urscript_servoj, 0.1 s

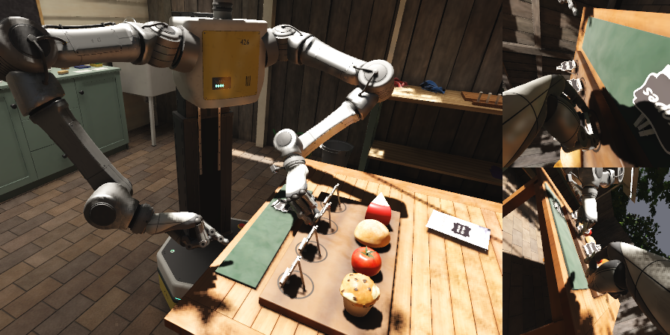R joints 69 78 -124 107 57 33 -19, 558 -325 785, 47 29 -83, 10 92 37, 0, tips 27 85 103, 31 115 134, 5 43 70, -11 40 64. L joints 77 30 -120 114 -3 -75 73, 567 11 781, 58 34 -74, -55 83 -5, 29, tips 13 -16 134, 16 -75 135, 7 -49 68, -11 -46 60. Torso joints 693. Base. Camera 1065 -548 1286, -74 51 -44, 55 84 4
servoj([1.2030, 1.3619, -2.1598, 1.8740, 0.9929, 0.5723, -0.3333]) # right
rq_move(255) # right
set_thumb([0.027, 0.085, 0.103]) # right
set_index([0.031, 0.115, 0.134]) # right
set_middle([0.005, 0.043, 0.070]) # right
set_ring([-0.011, 0.040, 0.064]) # right
servoj([1.3450, 0.5245, -2.0960, 1.9966, -0.0512, -1.3085, 1.2787]) # left
rq_move(183) # left
set_thumb([0.013, -0.016, 0.134]) # left
set_index([0.016, -0.075, 0.135]) # left
set_middle([0.007, -0.049, 0.068]) # left
set_ring([-0.011, -0.046, 0.060]) # left
set_torso([0.693])
set_base([0.000, 0.000, 0.0000])

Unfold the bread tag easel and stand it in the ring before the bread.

set_thumb([0.027, 0.086, 0.102]) # right
set_index([0.031, 0.118, 0.132]) # right
set_middle([0.006, 0.043, 0.069]) # right
set_ring([-0.011, 0.041, 0.064]) # right
servoj([1.3369, 0.5204, -2.0987, 1.9852, -0.0620, -1.3078, 1.2794]) # left
rq_move(220) # left
set_thumb([0.014, -0.025, 0.133]) # left
set_index([0.017, -0.067, 0.134]) # left
set_ring([-0.011, -0.045, 0.061]) # left
set_base([0.000, 0.000, -0.0005])
